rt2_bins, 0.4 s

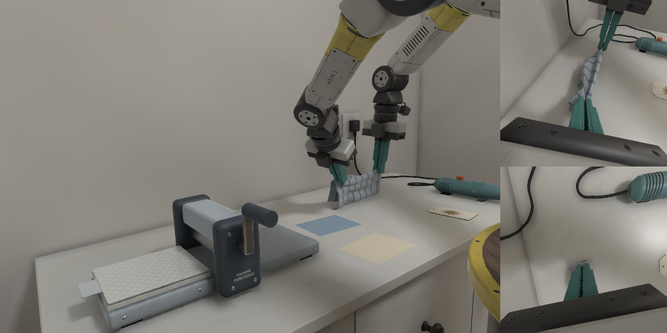R 296 -690 80, 9 -7 -99, -79 60 -12, 2. L 416 -538 85, -23 -63 -74, -85 51 -16, 3. Camera 465 378 285, 20 -96 -17, -98 -20 -5

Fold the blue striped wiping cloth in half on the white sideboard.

0 101 150 93 136 140 128 255 100 150 93 142 145 129 249
